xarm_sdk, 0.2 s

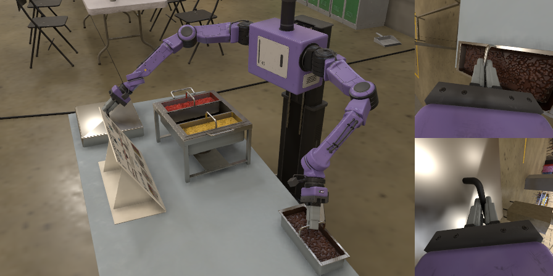R 757 -480 89, 72 -23 -65, 62 -19 76, 11. L 575 683 91, 48 48 -74, -21 -75 -63, 8. Base. Camera 1472 1359 1092, -50 -69 -52, -81 59 -2
right.set_servo_cartesian([756.5, -479.5, 89.2, 130.5, 0.2, 72.6])
right.set_gripper_position(103)
left.set_servo_cartesian([574.9, 683.2, 91.1, -139.7, -14.9, -28.1])
left.set_gripper_position(68)
base.move(0.0, 0.0, 0.0)

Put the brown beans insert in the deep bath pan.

right.set_servo_cartesian([727.0, -480.1, 120.4, 130.3, 0.1, 72.6])
right.set_gripper_position(0)
left.set_servo_cartesian([566.7, 654.2, 129.8, -139.5, -15.1, -33.4])
left.set_gripper_position(0)
base.move(0.2, 0.0, 0.0)
